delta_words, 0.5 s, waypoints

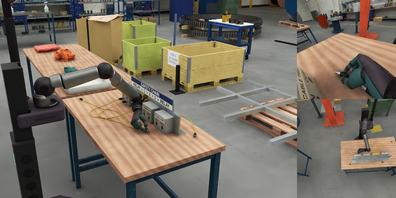R -27 896 1756, 56 73 -39, -59 3 -80, 5, tips 15 30 124, 17 56 125, 6 44 65, -10 41 57, -22 41 52. Base. Camera 915, 0 37 93, 100 0 0

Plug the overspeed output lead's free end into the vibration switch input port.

R left 38 up 54 away 23 ccw 19 tipleft 1 close 5t501509497i500492498m500501498r499501498l500500499 B500500500
